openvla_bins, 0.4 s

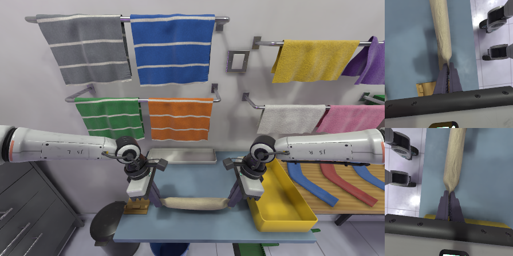R 143 271 528, -20 83 52, 1 -53 85, 4. L -124 272 528, 21 83 52, -1 53 -85, 4. Base. Head 0 32. Camera 574, 0 -85 -53

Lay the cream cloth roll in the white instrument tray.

128 113 119 128 128 128 8 128 114 119 128 128 128 8 128 128 128 128 128
